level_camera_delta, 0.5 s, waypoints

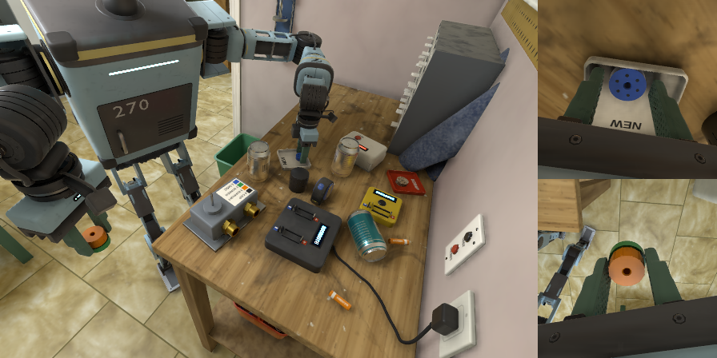R -259 380 242, 0 100 0, -20 0 -98, 35. L 148 543 700, 0 100 1, 11 1 -99, 47. Base. Camera 1464, 5 69 72, 100 -7 0

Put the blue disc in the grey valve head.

R501501500501500500497 L500500500500500500460
